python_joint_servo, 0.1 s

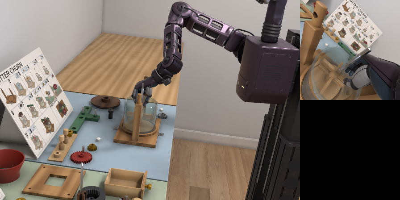R joints 113 22 -130 118 52 -66 119, 494 -52 113, 4 -1 -100, 99 -15 4, 13, tips 13 26 104, 20 52 105, 5 51 105, -9 36 48, -18 35 43. Torso joints 694. Base. Camera 606 1352 710, -10 -92 -38, -99 6 10
arm.servo_j([1.966, 0.376, -2.275, 2.064, 0.915, -1.150, 2.072])
arm.gripper.move(0.013)
arm.move_thumb(0.013, 0.026, 0.104)
arm.move_index(0.020, 0.052, 0.105)
arm.move_middle(0.005, 0.051, 0.105)
arm.move_ring(-0.009, 0.036, 0.048)
arm.move_little(-0.018, 0.035, 0.043)
torso.move(0.694)
base.move(0.000, 0.000, 0.000)

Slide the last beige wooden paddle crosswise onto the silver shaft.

arm.gripper.move(0.017)
arm.move_thumb(0.013, 0.025, 0.105)
arm.move_index(0.020, 0.055, 0.105)
arm.move_middle(0.005, 0.053, 0.105)
arm.move_ring(-0.009, 0.035, 0.052)
arm.move_little(-0.018, 0.034, 0.047)
